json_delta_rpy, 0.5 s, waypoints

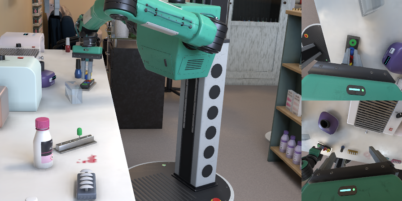R 471 -335 1060, 0 0 -100, 0 -100 0, 110. L 424 -72 827, 8 10 -99, 78 -62 0, 12. Base. Camera 1091 1422 1218, -53 -80 -28, -84 54 5

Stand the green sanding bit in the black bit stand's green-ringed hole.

{"right": {"position": {"x": 0.1, "y": 0.5, "z": 0.1}, "rotation": {"roll": 0.0, "pitch": -0.1, "yaw": 0.0}}, "left": {"position": {"x": 0.2, "y": 0.4, "z": -2.3}, "rotation": {"roll": -0.1, "pitch": 0.0, "yaw": 0.0}, "grip": 0.23}, "base": {"forward": 0.3, "left": 0.2, "turn_left": 0.0}}
